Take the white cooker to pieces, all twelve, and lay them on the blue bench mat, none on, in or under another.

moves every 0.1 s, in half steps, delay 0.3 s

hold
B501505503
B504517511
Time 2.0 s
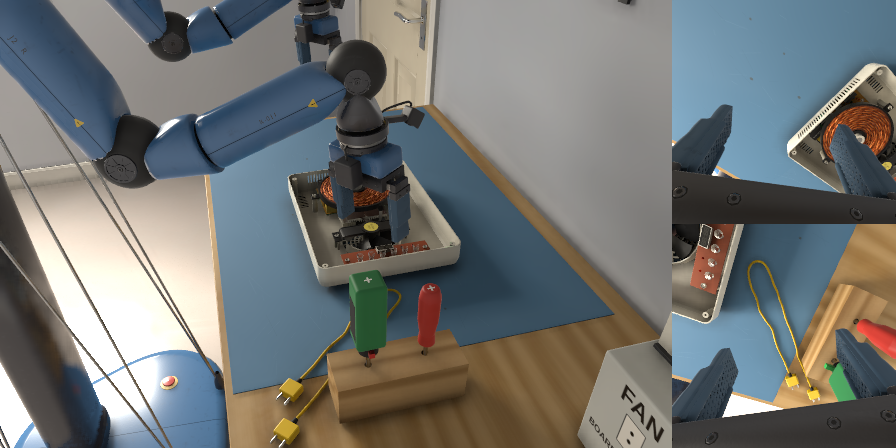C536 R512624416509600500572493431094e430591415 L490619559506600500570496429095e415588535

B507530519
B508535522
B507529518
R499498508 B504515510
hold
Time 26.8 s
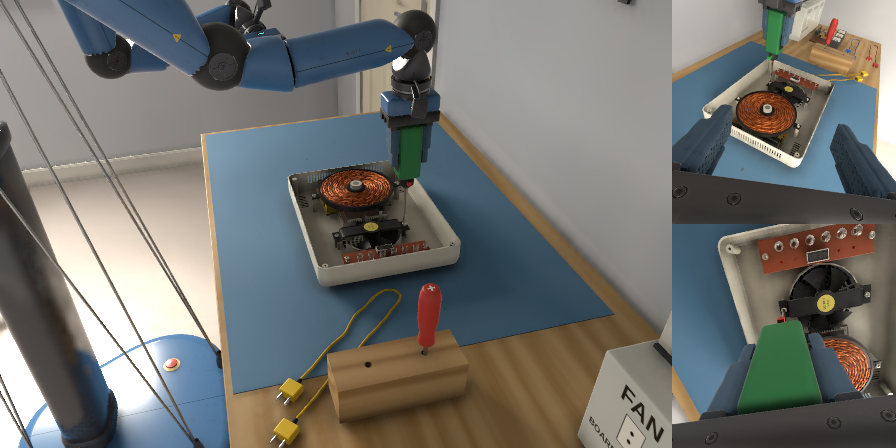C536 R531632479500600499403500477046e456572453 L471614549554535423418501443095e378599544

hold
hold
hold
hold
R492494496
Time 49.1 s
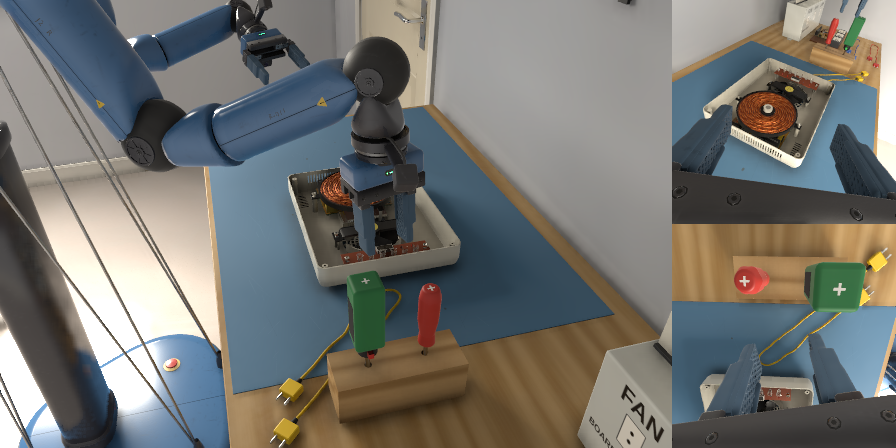C536 R516619399507600495411504455039e439587420 L472614549554535423418500443095e378599544

R531512565492466491500
R530514568492466491500
R530514568492466491500
R532512567491464489500
R532510567493464488500
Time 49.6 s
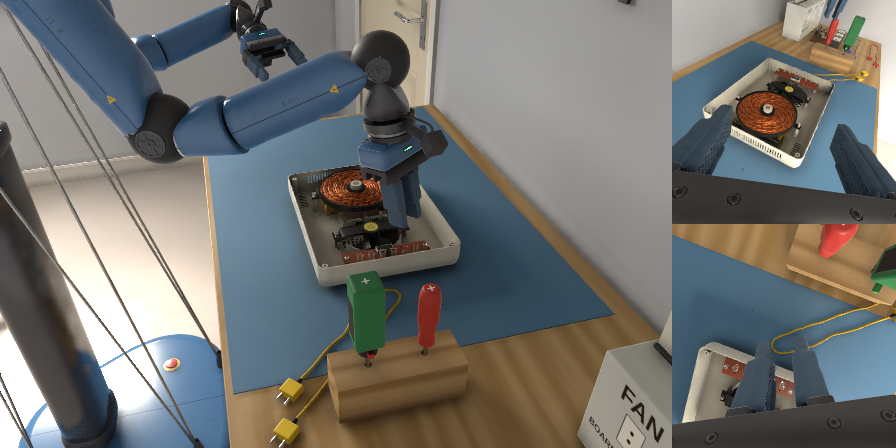C536 R525623418518598492431506428020e438588428 L472614549554535423418500443095e378599544

R530512568494466489500
R530512568492466491500
R530512568492466491500
R530512568492464491500
R530512568492466491500
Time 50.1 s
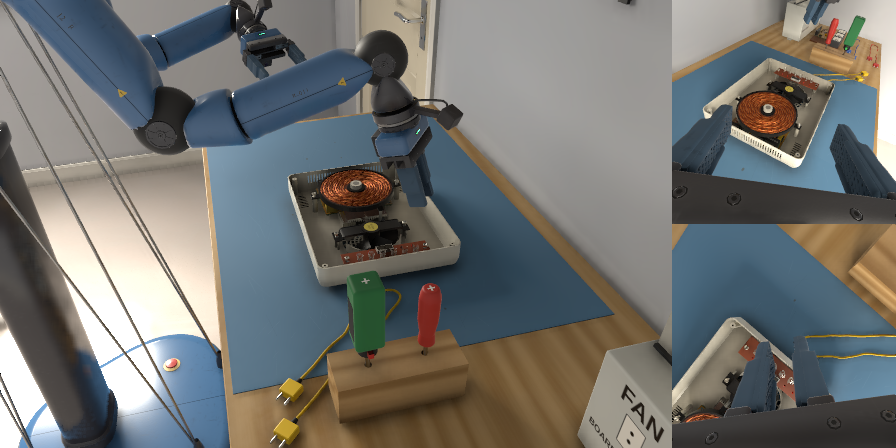C536 R533626437530595492459505409020e438589434 L472614549554535423418500443095e378599544

R527510561494470489500
R521506548495476491500
R510504525497486497500
R502500509
hold
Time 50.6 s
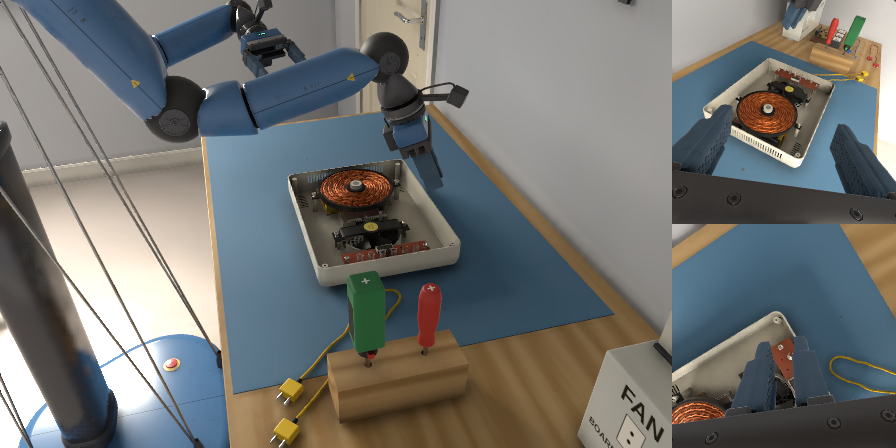C536 R541630455539592496489500401020e440587441 L472614549554535423418500443095e378599544

hold
hold
hold
R500504500 L500504500
R500514500e497516500 L500514500e500514500
R500528500e497532500 L499528498e500530500
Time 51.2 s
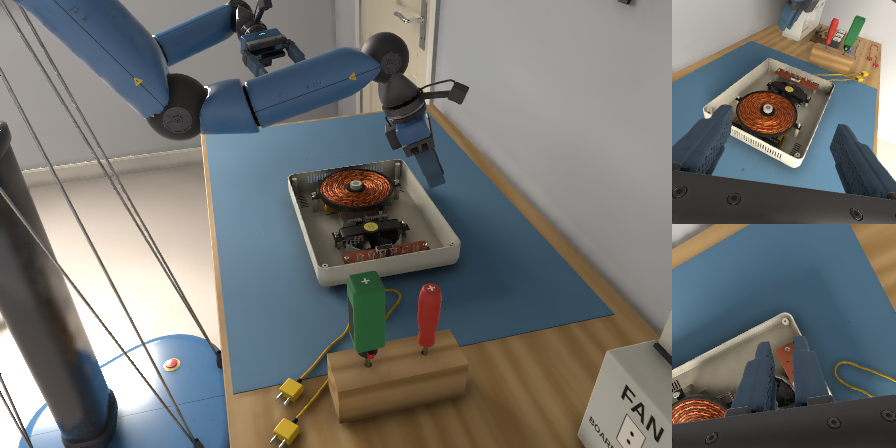C536 R542630457540592497493500400020e441586442 L472614549554535423418500443095e378599544

R500540500e497542500 L499540498e500540500
R500550500e497542500 L500550500e500542500
R500550500e497542500 L500550500e500542500
R500542500e497542500 L500542500e500540500
R500540500e499542498 L500540500e500540500
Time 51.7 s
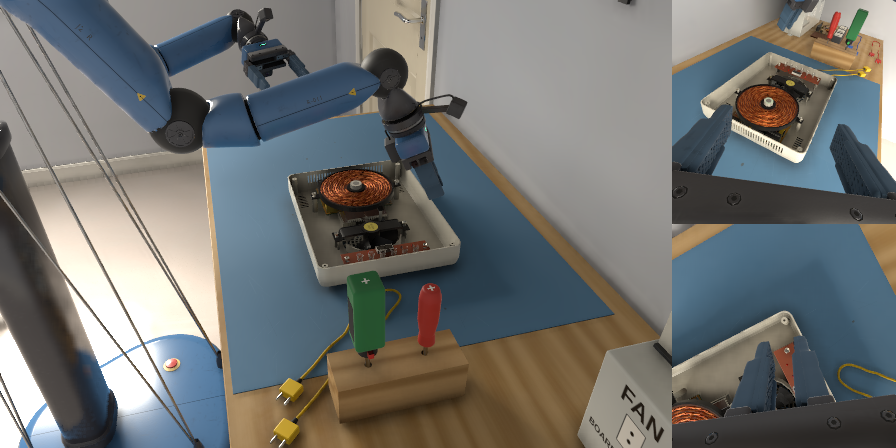C536 R542637457540591497493500400020e441592442 L471622549554535423418500443095e378604544

R499538498e499542498 L500538500e501540502
R499538498e499542498 L500538500e500540500
R500538500e500542500 L500538500e500540500
R500540500e500542500 L498540501e500542500
R500538500e500542500 L498538501e500542500
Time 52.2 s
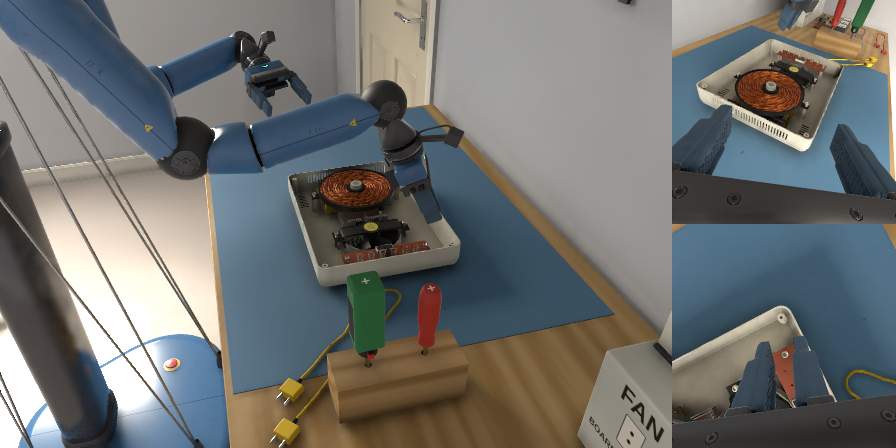C536 R542650457540592497493500400020e440603442 L472634549554535423418500443095e378616544

R500528500e500542500 L500528500e500540500
R500514500e500526500 L499514498e500524500
hold
hold
L500500500
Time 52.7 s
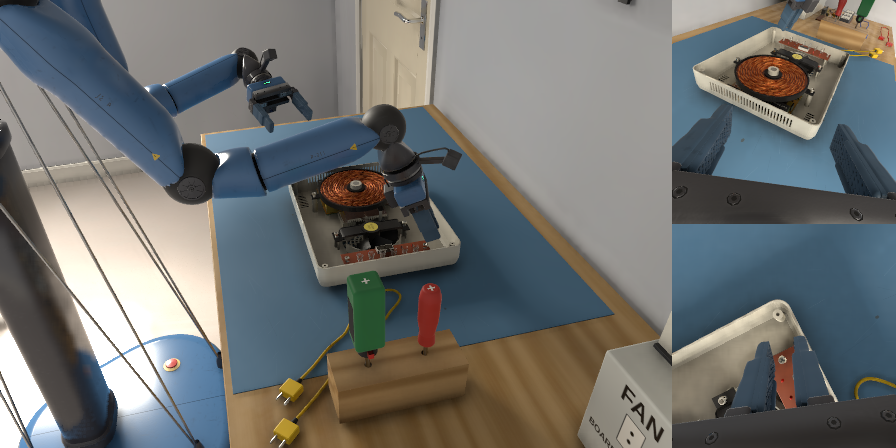C536 R542659457540592497493500400020e441615442 L472643549554535423418500443095e378627544

hold
hold
R501510504
R502524509500498497500
R499528508
R498526504
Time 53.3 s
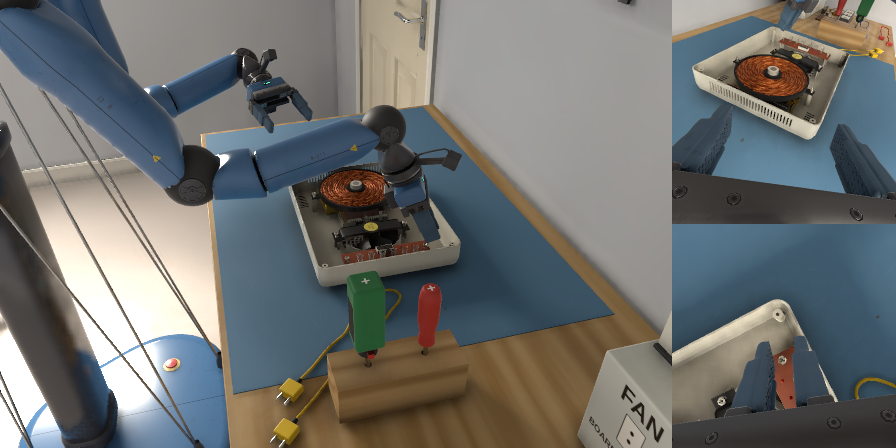C536 R542659457540592497493500400020e441616442 L472643549554535423418500443095e378628544

R500516500
hold
R500500500
R498500501500500500480
hold
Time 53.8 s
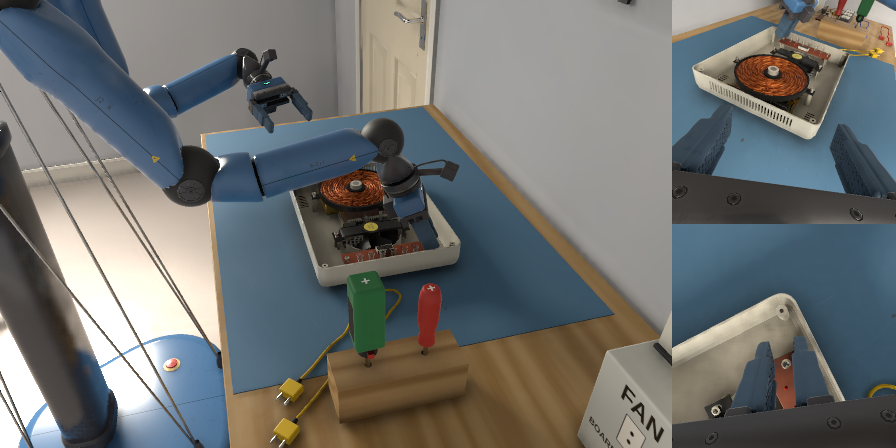C536 R542665458541591497494500400020e440616442 L472643549554535423418500443095e378628544

hold
hold
hold
hold
R500494500
R502482499
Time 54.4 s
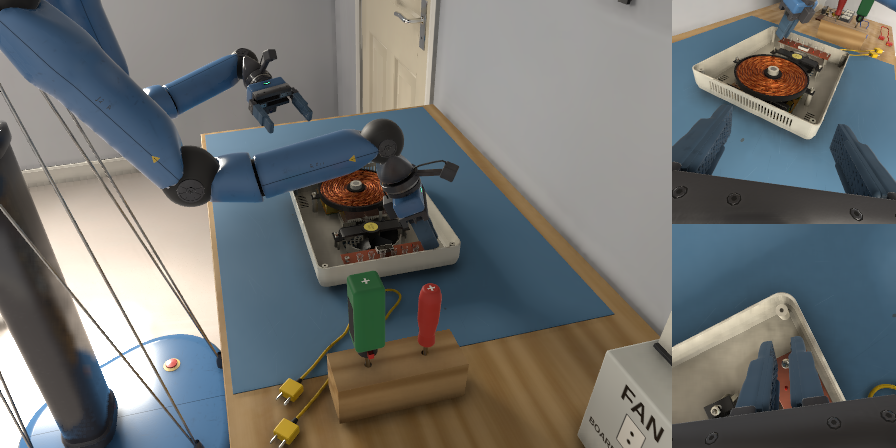C536 R542665459541591497494500400009e440616442 L472643549554535423418500443095e378628544

R502468499
R502458499
R500462497
R499482498
hold
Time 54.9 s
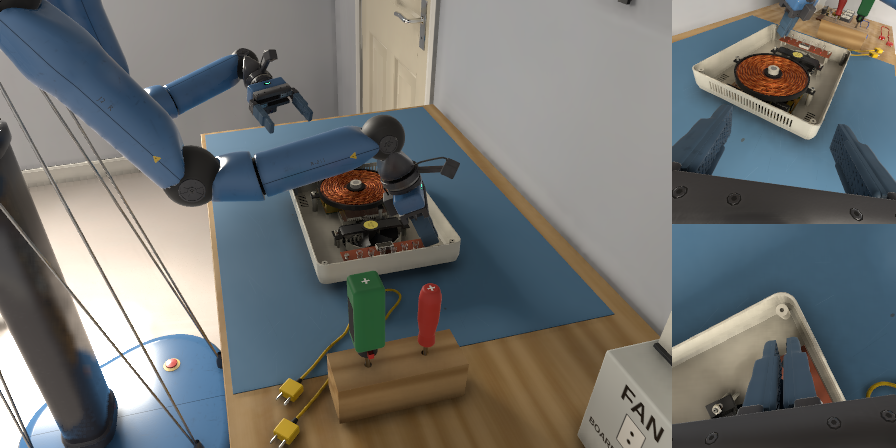C536 R542663459541591498494500400008e440616442 L472643549554535423418500443095e378628544

hold
hold
R480484498500502500500
R457472492500504500500
R430480485500506500500
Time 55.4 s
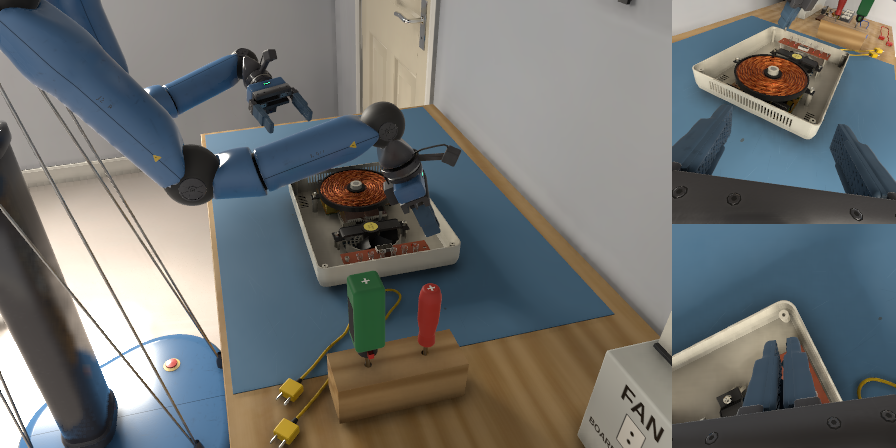C536 R542658458541591497494500400008e441616442 L472643549554535423418500443095e378628544

R409492481500508500500
R398498480501508502500
R398500480500508503500
R398502480498508501500
R397502479498510501500
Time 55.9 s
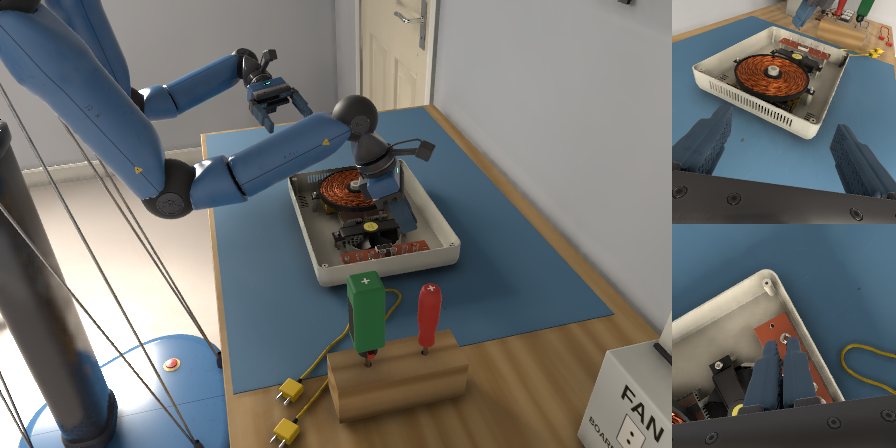C536 R528654455542591496490500401008e429622440 L472643549554535423418500443095e378628544

R397502479501510502500
R397502479501510502500
R397508479498510501500
R404518481498508501500
R424538483501506502500
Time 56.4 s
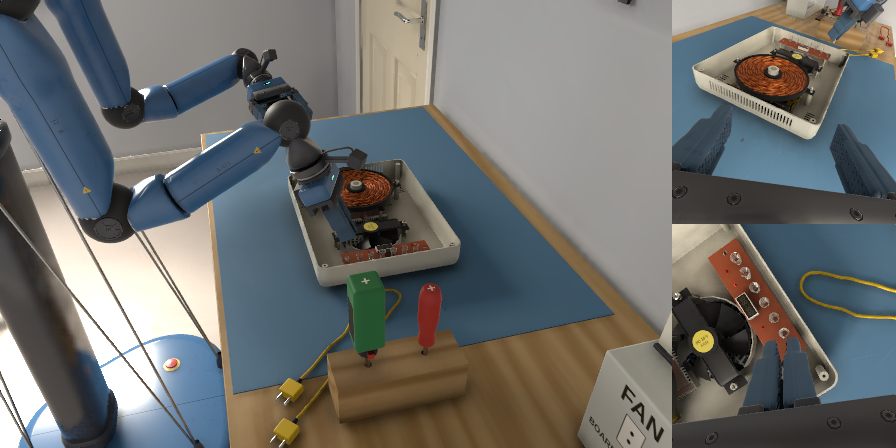C536 R501654450541591493482500402008e404628434 L472643549554535423418500443095e378628544

R446558488501504502500
R472566494
R492562499
R500550500
R500534500500500500512
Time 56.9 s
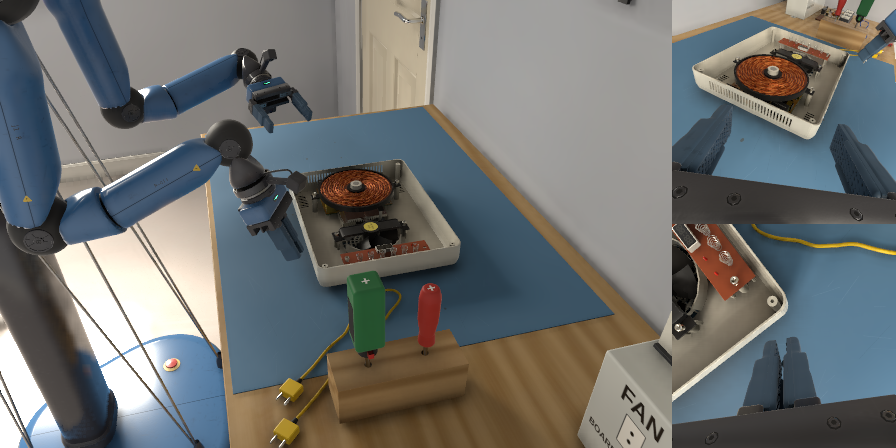C536 R479660445539591490475500403008e381628427 L471643549554535423418500443095e378628544

R500516500
hold
hold
hold
L500500500
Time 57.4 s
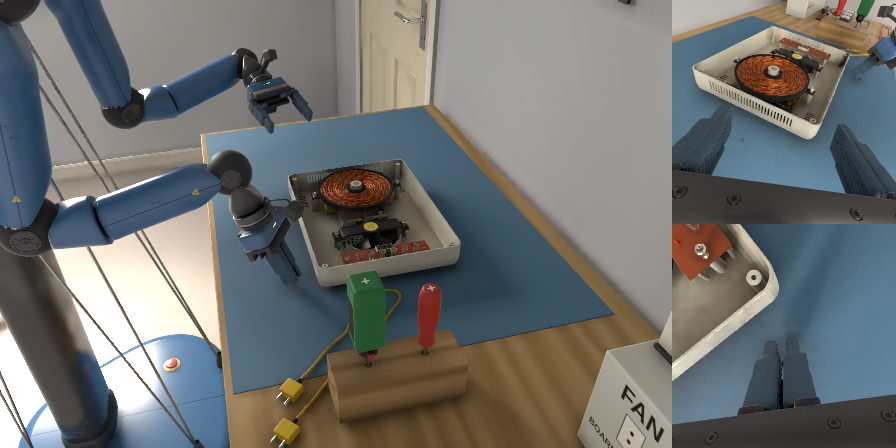C536 R477673444539592490475500403008e378627426 L472643549554535423418500443095e378628544

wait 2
R500474500
R500448500
R504430502499500496500
R511422501496498493503
R525438502494496484500
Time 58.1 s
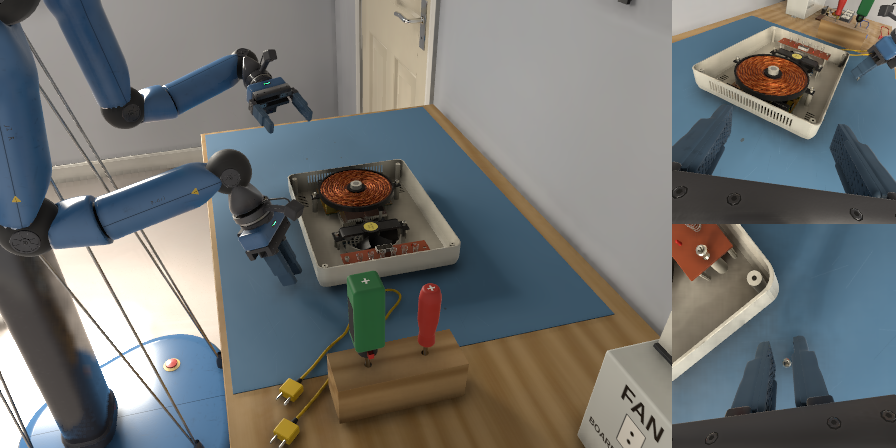C536 R477671444539591490475500403020e378627426 L472643549554535423418500443095e378628544

R542462504494494474500
R549482506495492468500
R549492506495492468500
R549496506493492467500
R549496506493492467500
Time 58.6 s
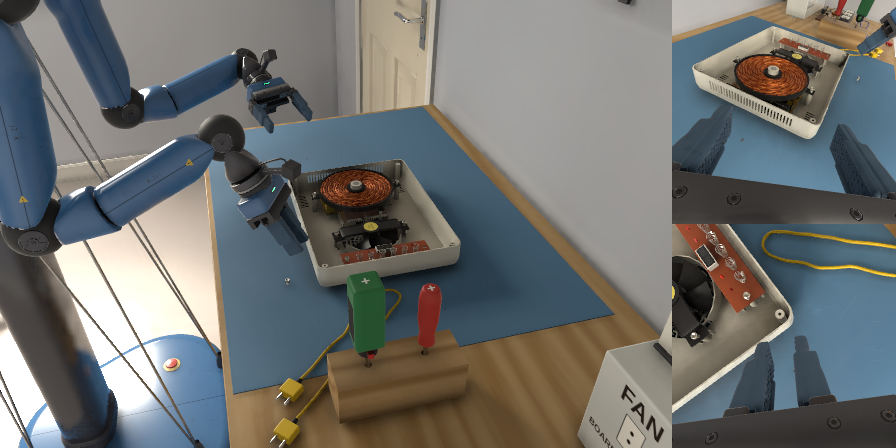C536 R483655445551585489478500403023e380628427 L472643549554535423418500443095e378628544

R552500506493492467500
R552506506493492469500
R545518507496494480500
R534524503498496488500
R517518502
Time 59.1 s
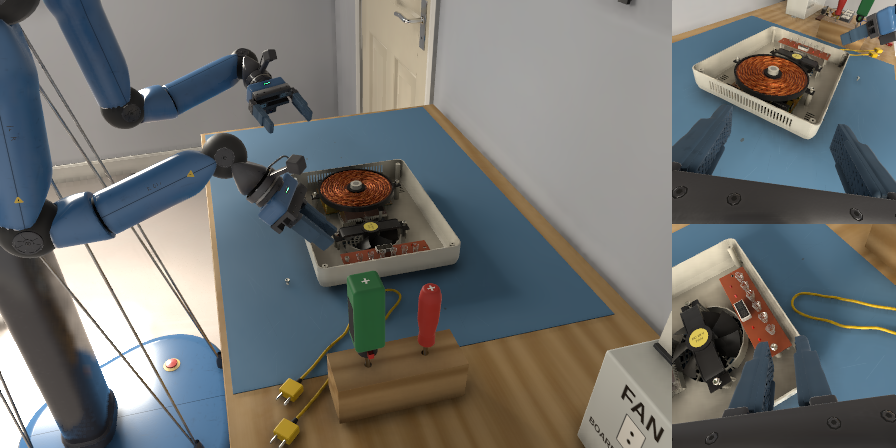C536 R497653447575565489485500401023e379627426 L471643549554535423418500443095e378628544

R506506501
hold
hold
R499516506
R499530511501500502500
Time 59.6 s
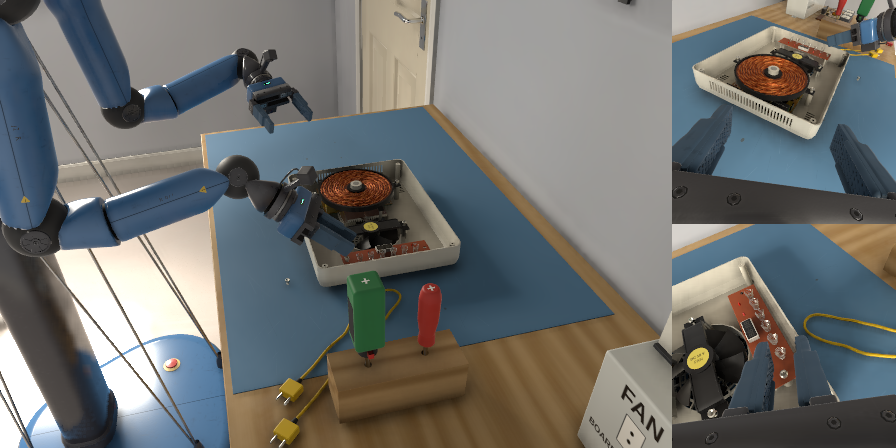C536 R504657448582557490488500401023e381628427 L472643549554535423418500443095e378628544

R499530508
R500524503
R500514500
hold
hold
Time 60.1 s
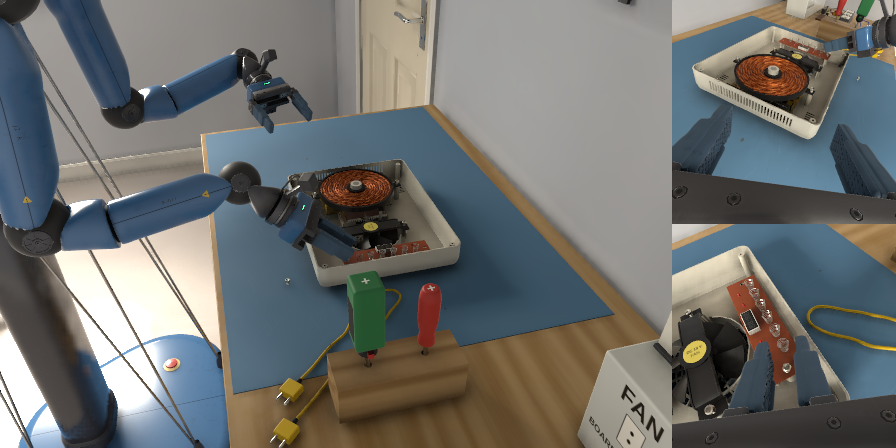C536 R504662450581558490488500401023e382628427 L472643549554535423418500443095e378628544

R500500500500500500477
hold
hold
hold
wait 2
R498496501
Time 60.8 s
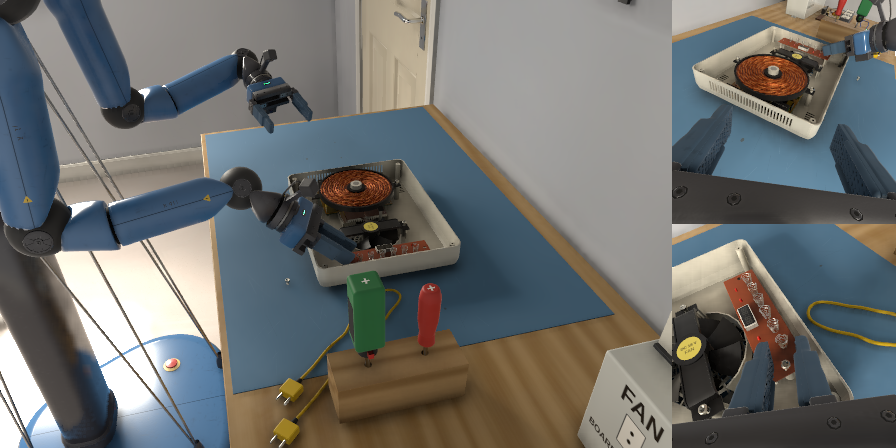C536 R504664450581558491488500401016e382628427 L472643549554535423418500443095e378628544

R500484500
R499472498
R499466498
R500468500
R501480502
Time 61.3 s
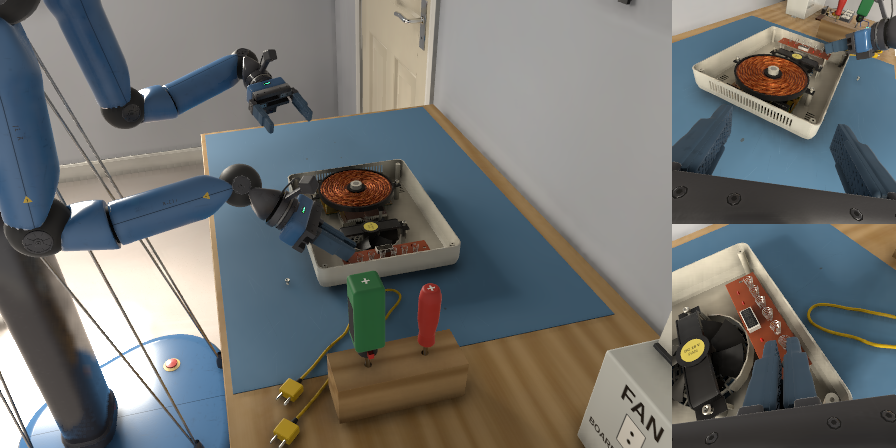C536 R504662450581558491488500401008e382628427 L472643549554535423418500443095e378628544

hold
hold
R479484497
R455470493
R426478489
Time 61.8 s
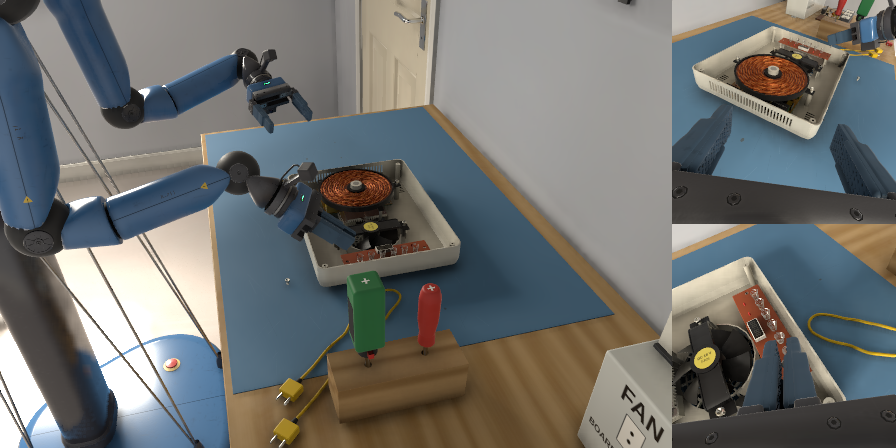C536 R504657450581558490488500401008e382628427 L472643549554535423418500443095e378628544

R405494485500502500500
R395504486
R398512486499502498500
R415534487
R437556490500502500500
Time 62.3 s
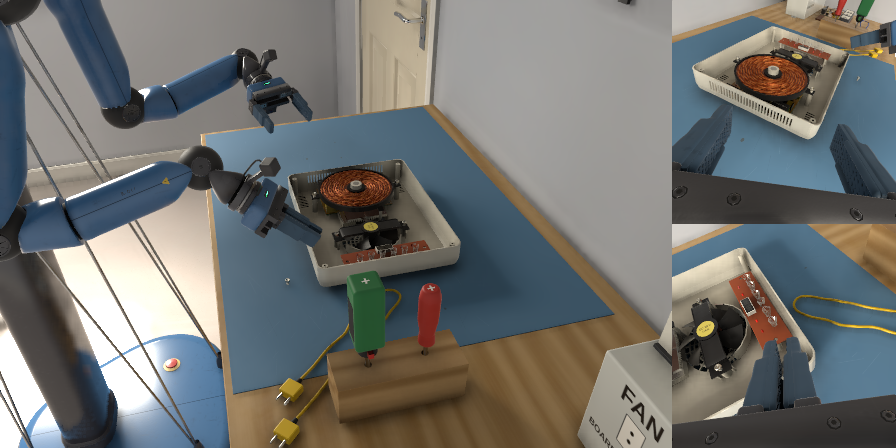C536 R486653447581558490488500401008e369624420 L471643549554535423418500443095e378628544

R466568494
R490568500
R498554501
R500536500500500500515
R500518500
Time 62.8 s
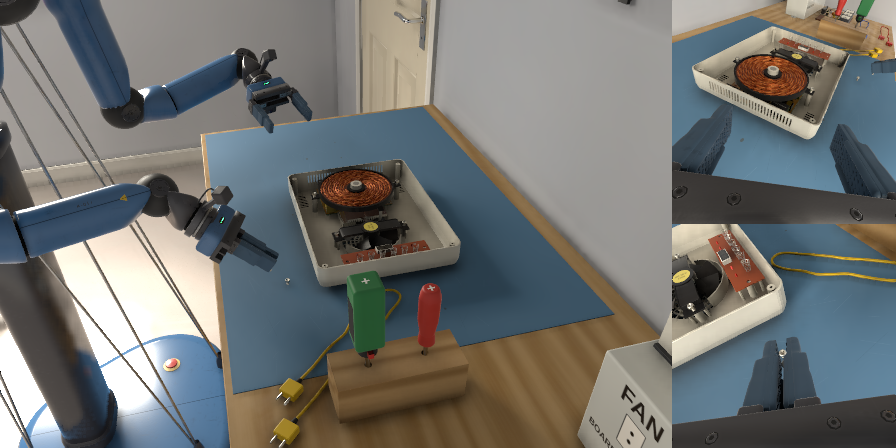C536 R469665444581557489486500401008e357616405 L471643549554535423418500443095e378628544

hold
hold
hold
hold
R500472500
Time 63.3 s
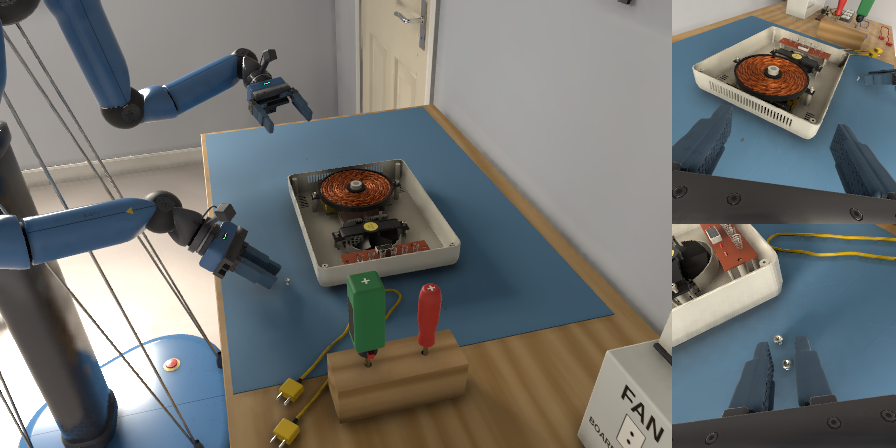C536 R469672444581557489486500401023e359617405 L471643549554535423418500443095e378628544

R501444502
R508422506500498500500
R519416513500494500500
R544438534500488500500
R569468555500482500500
R582488565500478500500
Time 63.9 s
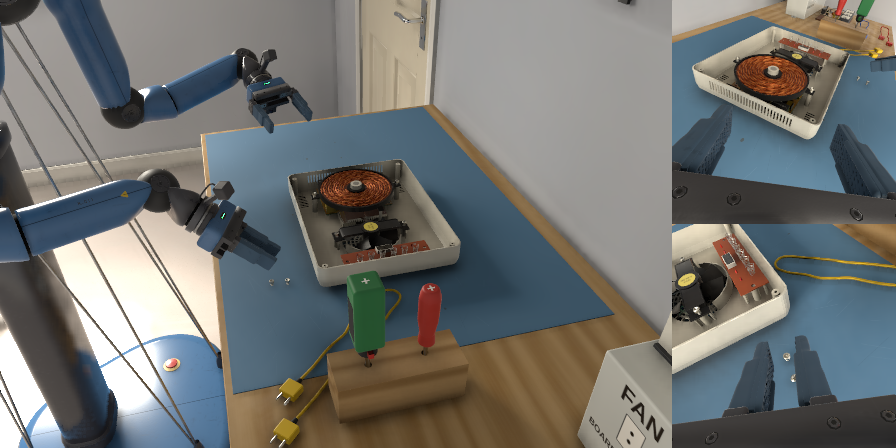C536 R470659445581557490487500401023e358617405 L471643549554535423418500443095e378628544

R583498566500476500500
R579506564500478500500
R572512560500480500500
R551522543
R530528524502494499500
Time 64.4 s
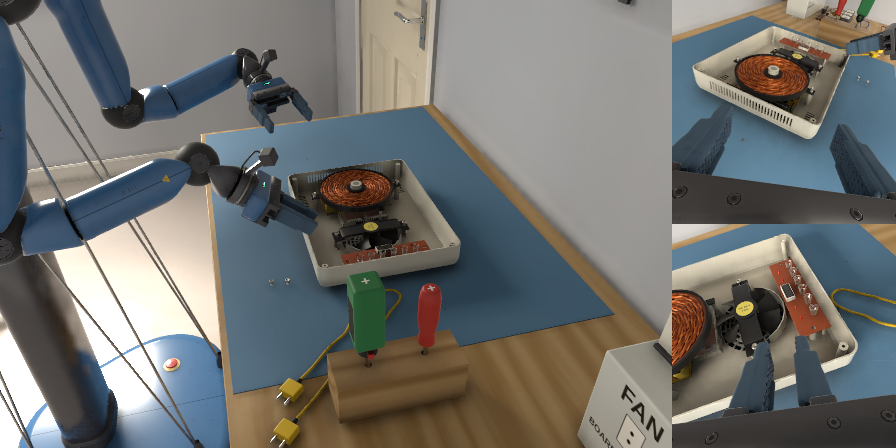C536 R490653461582557505506500400023e370624417 L472643549554535423418500443095e378628544

R513520513
hold
hold
R499500498
R500504500
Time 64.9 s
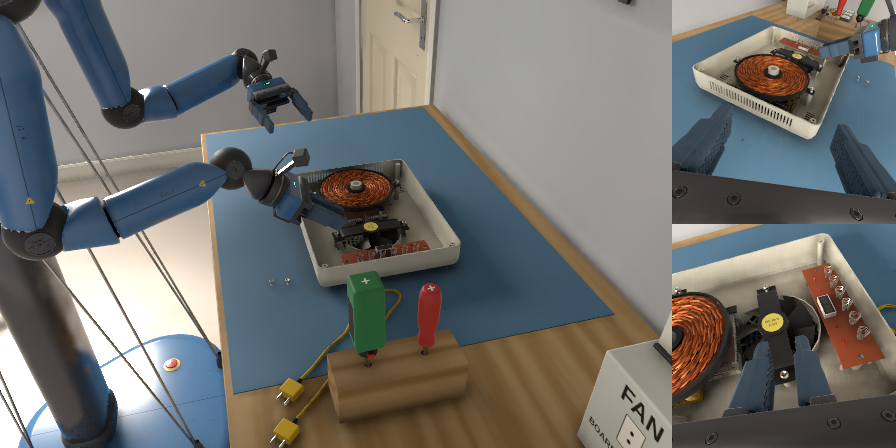C536 R500658470581557511514500401023e382628424 L472643549554535423418500443095e378628544

R499516506500500503500
R498528510
R498530507
R498524501
R500514500
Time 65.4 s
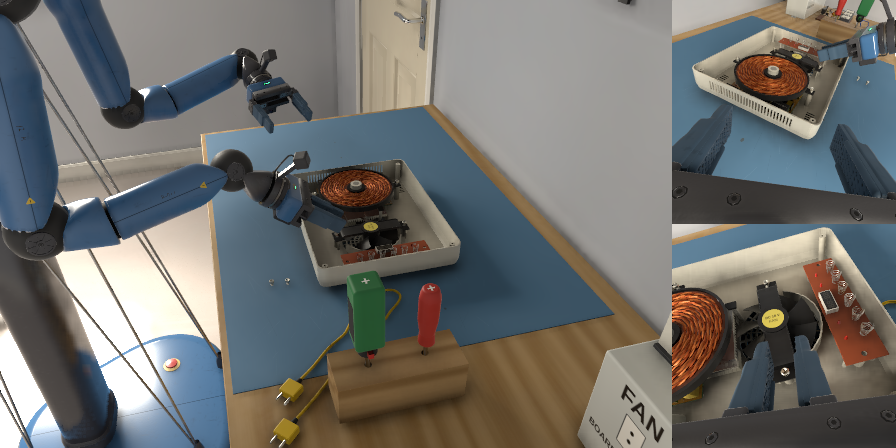C536 R500660470581558511514500401023e382628425 L472643549554535423418500443095e378628544

hold
hold
R497500500500502500477
hold
hold
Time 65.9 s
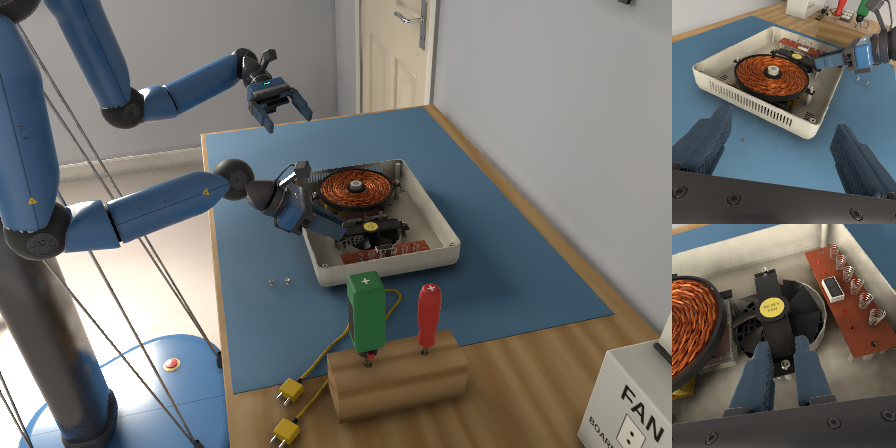C536 R500665471581558511514500401023e382628425 L472643549554535423418500443095e378628544

hold
hold
hold
R502496499
R502484499
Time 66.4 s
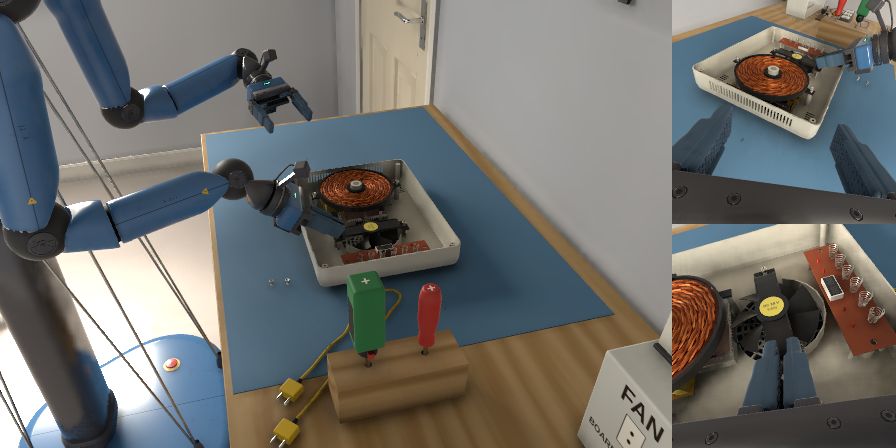C536 R499665471581558511513500401008e382628424 L472643549554535423418500443095e378628544

R502472499
R500466500
R500468500
R500480500
hold
hold
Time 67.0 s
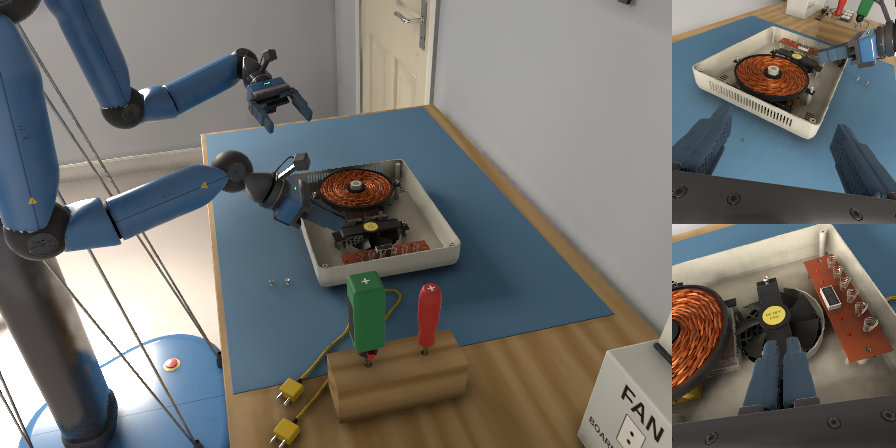C536 R499660471581558511513500401008e382628425 L472643549554535423418500443095e378628544

hold
R486482493
R469466481500504500500
R445472465500510500500
R425490450499514498500
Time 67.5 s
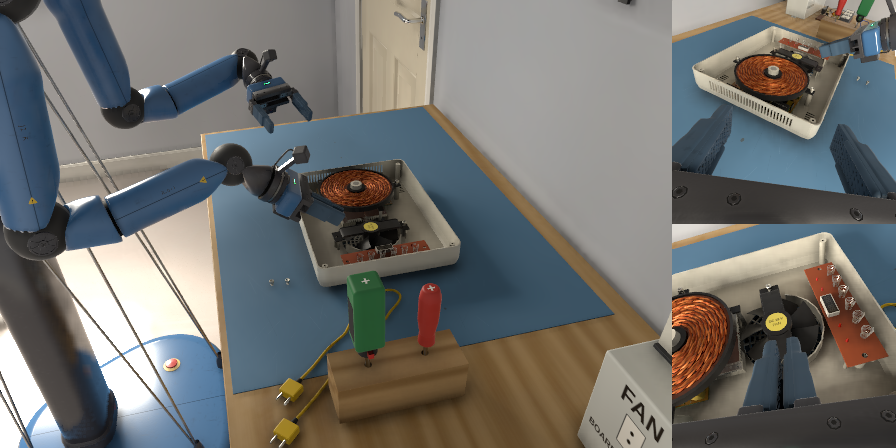C536 R499657471581558511513500401008e382628425 L472643549554535423418500443095e378628544

R419504445499514498500
R423516447500514500500
R441540460500512500500
R463560474500508500500
R483566488500504500500
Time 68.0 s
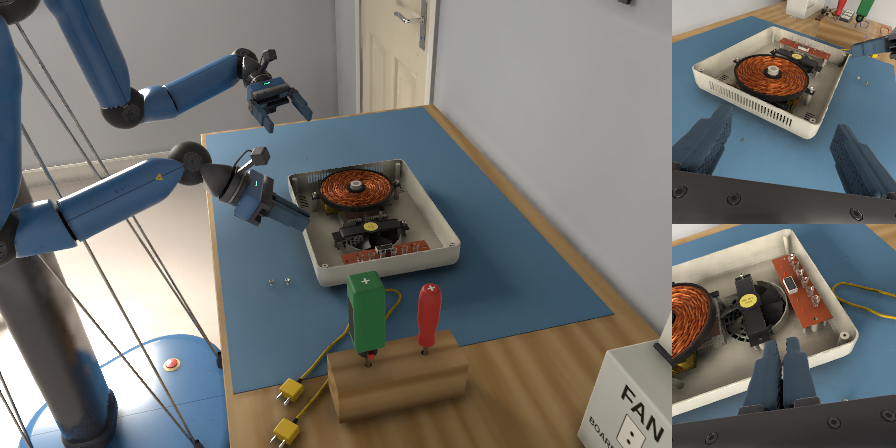C536 R482653459582558502503500400008e369623415 L471643549554535423418500443095e378628544

R495562497
R500548500
R500532500500500500515
R500516500
hold
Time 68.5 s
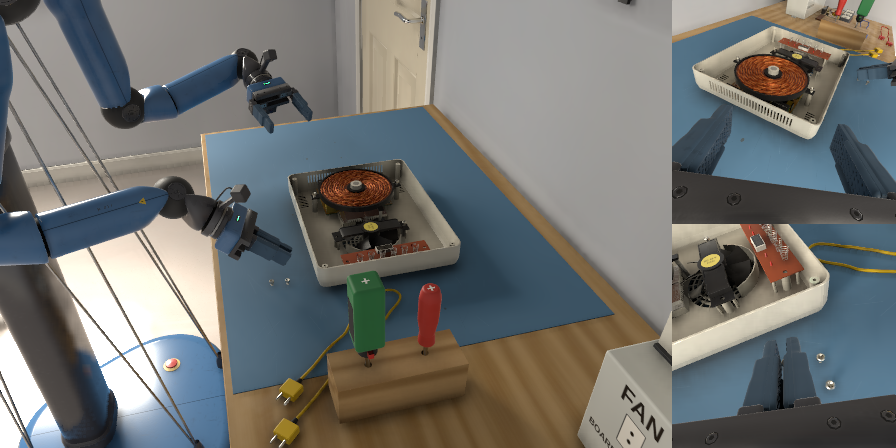C536 R474669454582557498498500400008e363620408 L472643549554535423418500443095e378628544

hold
hold
hold
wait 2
R500472500
R500442500
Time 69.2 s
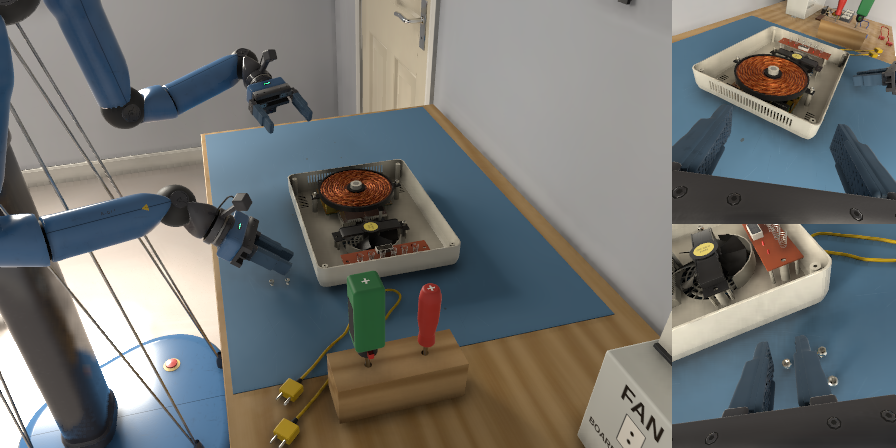C536 R475672454582557498498500400023e364620409 L472643549554535423418500443095e378628544

R508422504
R526416510500498500500
R556438521500494500500
R584470532500492500500
R599490538500492500500
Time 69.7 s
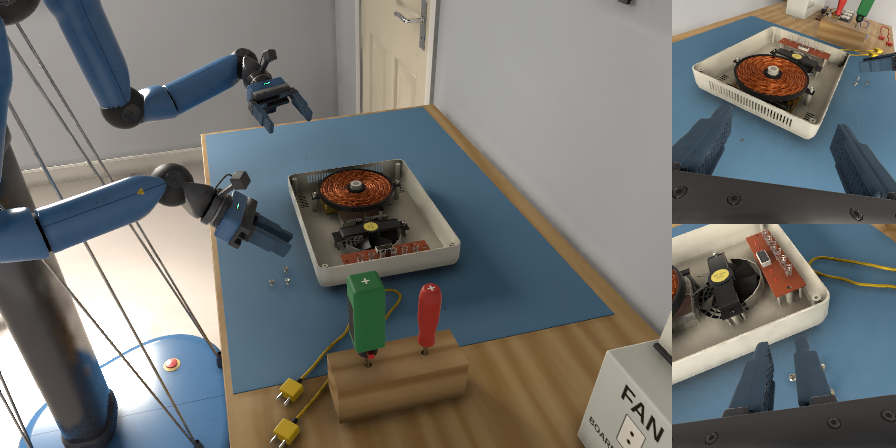C536 R476659455582558498498500400023e363620408 L471643549554535423418500443095e378628544

R599498538500492500500
R599500538500492500500
R597498536500492500500
R596498538500492500500
R596500538500492500500
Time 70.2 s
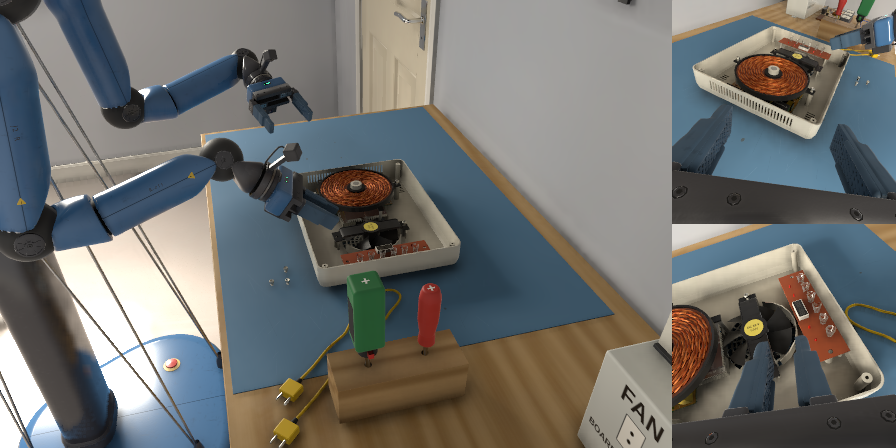C536 R500653464582558504505500400023e379627423 L472643549554535423418500443095e378628544

R594506539502492499500
R586512535502494499500
R563524526500496500500
R538530515
R515520506
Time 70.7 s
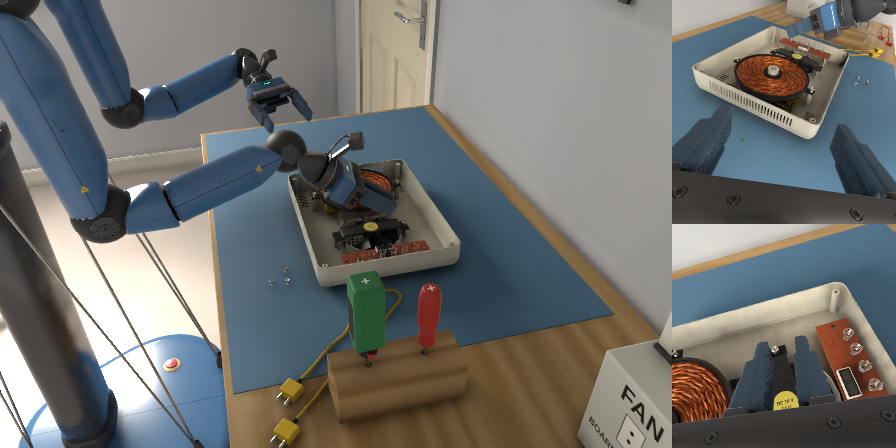C536 R526654475581557510512500401023e403628435 L472643549554535423418500443095e378628544

R503506500
hold
hold
R498516507
R497532513
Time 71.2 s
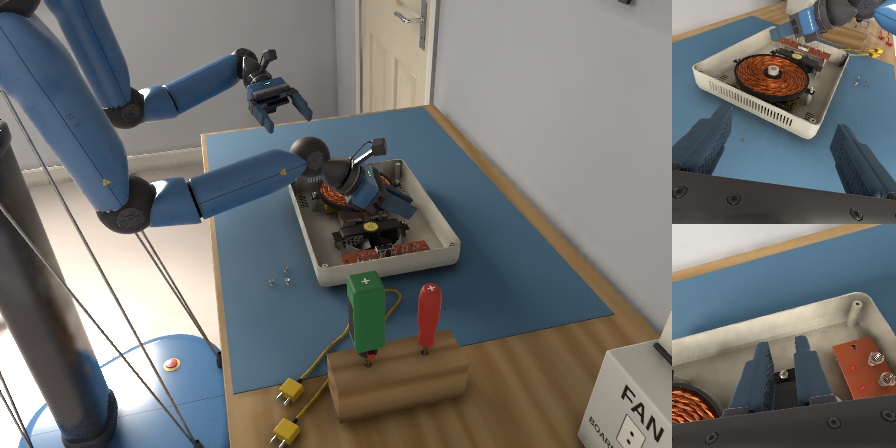C536 R534658477581557511514500401023e413627439 L471643549554535423418500443095e378628544

R498532510
R498524504499500498500
R498514501
R499504498
hold
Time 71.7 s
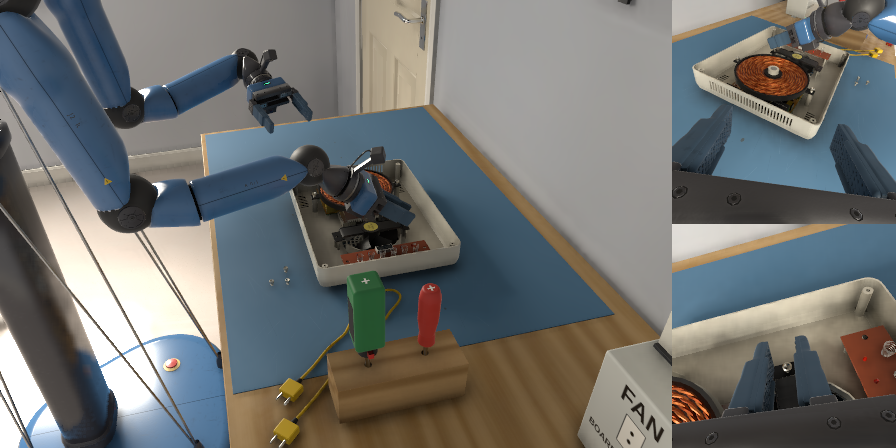C536 R534664479581557511514500401023e413627440 L472643549554535423418500443095e378628544

R500500500500500500477
hold
R500498500
hold
hold
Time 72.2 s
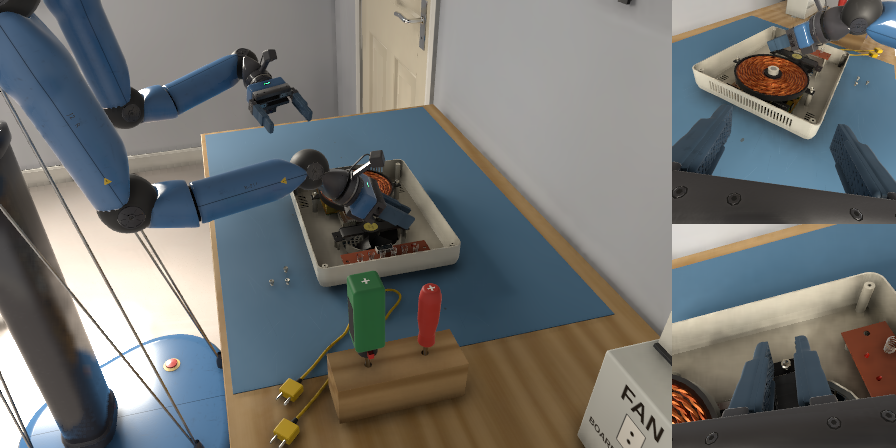C536 R533665479581557511514500401023e413627440 L472643549554535423418500443095e378628544

hold
R500496500
R500484500
R500470500
R501458502
R500458500
R496480498
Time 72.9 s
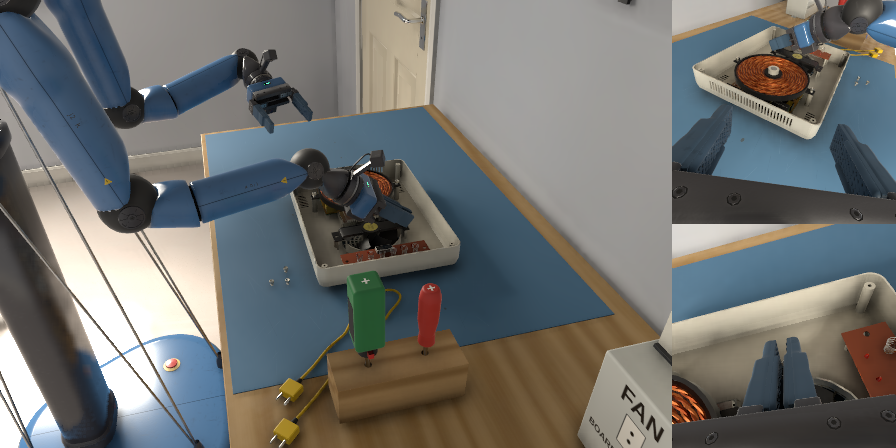C536 R533665479581558511514499401008e413627440 L472643549554535423418500443095e378628544

R500494500
hold
hold
R482482494
R460466489
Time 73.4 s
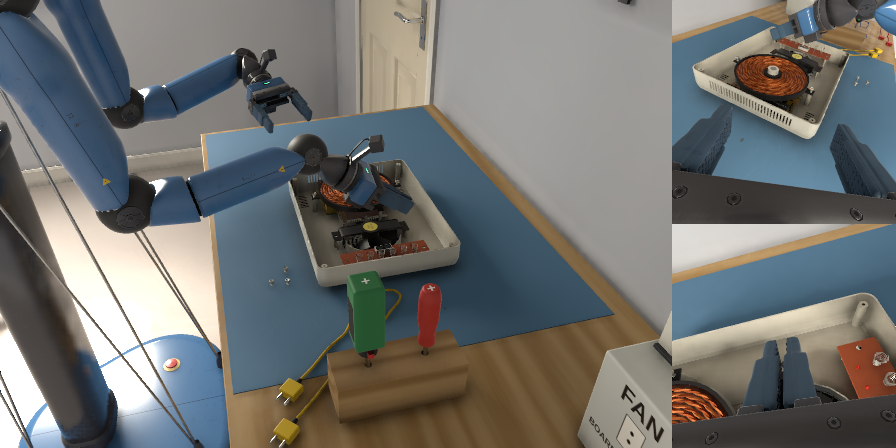C536 R533657479582557511514500401008e413627440 L471643549554535423418500443095e378628544

R434474482
R413490476500502500500
R402498472
R401500470500502500500
R401502470500502500500
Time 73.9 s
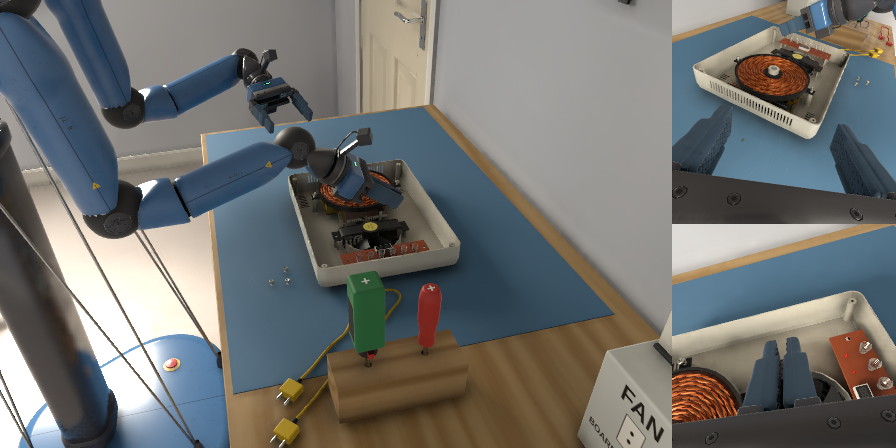C536 R525653477581557511514500401008e405628437 L472643549554535423418500443095e378628544

R399500472501502502500
R400500473501502502500
R400502473500502500500
R401508470500504500500
R405516472
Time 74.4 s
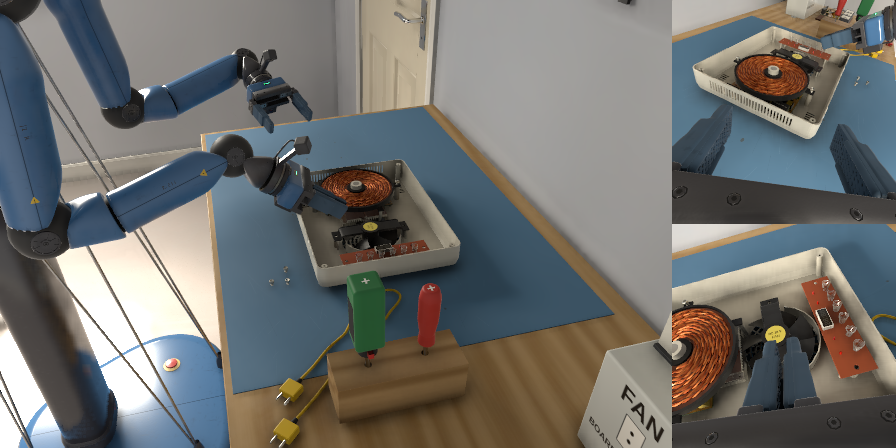C536 R498652469581557510512500401008e381627424 L472643549554535423418500443095e378628544

R423536478
R446558485
R474568493
R493564498
R500550500
